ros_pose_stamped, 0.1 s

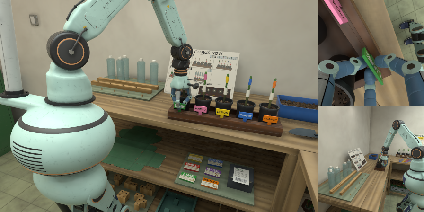R 340 -295 70, -2 -3 -100, -57 82 -2, 11, tips 0 -14 144, 13 7 145, -11 4 143. Base. Camera -596 -547 474, 86 33 -39, 36 -93 2
pose: {position: {x: 0.3398, y: -0.2953, z: 0.0702}, orientation: {x: 0.296, y: -0.955, z: 0.013, w: 0.014}}
gripper: {position: 0.0112}
thumb: {thumb_x: 0.0000, thumb_y: -0.0137, thumb_z: 0.1444}
index: {index_x: 0.0132, index_y: 0.0075, index_z: 0.1450}
middle: {middle_x: -0.0111, middle_y: 0.0044, middle_z: 0.1433}
base: {forward: 0.0000, left: 0.0000, turn_left: 0.000}

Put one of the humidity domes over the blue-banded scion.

pose: {position: {x: 0.3398, y: -0.2953, z: 0.0812}, orientation: {x: 0.296, y: -0.955, z: 0.013, w: 0.014}}
gripper: {position: 0.0250}
thumb: {thumb_x: 0.0000, thumb_y: -0.0207, thumb_z: 0.1464}
index: {index_x: 0.0180, index_y: 0.0104, index_z: 0.1459}
middle: {middle_x: -0.0181, middle_y: 0.0104, middle_z: 0.1463}
